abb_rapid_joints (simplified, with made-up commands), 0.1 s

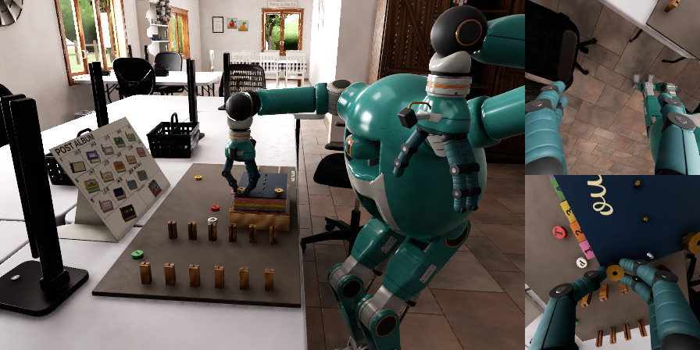R joints 101 47 -62 100 -94 98 118, 499 -73 870, 0 0 -100, -72 70 0, 14, tips 0 -14 144, 12 17 146, -12 16 146. L joints 86 130 -42 120 -55 97 -66, 320 424 1053, 0 0 -100, 0 -100 0, 126, tips 0 75 145, 12 -74 147, -12 -74 147. Torso joints 391. Base. Camera 776 847 1275, -33 -88 -35, -94 35 1
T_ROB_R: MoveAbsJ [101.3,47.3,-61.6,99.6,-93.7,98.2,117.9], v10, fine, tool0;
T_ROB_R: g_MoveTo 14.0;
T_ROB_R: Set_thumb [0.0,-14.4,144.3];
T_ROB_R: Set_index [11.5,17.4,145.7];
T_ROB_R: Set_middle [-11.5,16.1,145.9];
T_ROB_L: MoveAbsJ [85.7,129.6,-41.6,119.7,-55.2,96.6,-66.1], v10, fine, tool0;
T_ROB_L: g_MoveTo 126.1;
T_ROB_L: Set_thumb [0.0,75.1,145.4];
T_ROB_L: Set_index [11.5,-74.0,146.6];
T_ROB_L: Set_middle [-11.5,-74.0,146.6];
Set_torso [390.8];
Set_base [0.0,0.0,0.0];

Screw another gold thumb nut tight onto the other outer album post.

T_ROB_R: MoveAbsJ [101.0,47.6,-61.3,100.3,-93.7,98.4,125.2], v30, fine, tool0;
T_ROB_R: g_MoveTo 0.4;
T_ROB_R: Set_thumb [0.0,15.6,126.4];
T_ROB_R: Set_index [11.5,-5.8,134.8];
T_ROB_R: Set_middle [-11.5,-8.6,134.7];
T_ROB_L: MoveAbsJ [85.7,129.7,-41.6,119.8,-55.1,96.6,-66.1], v10, fine, tool0;
Set_base [0.0,0.2,0.0];
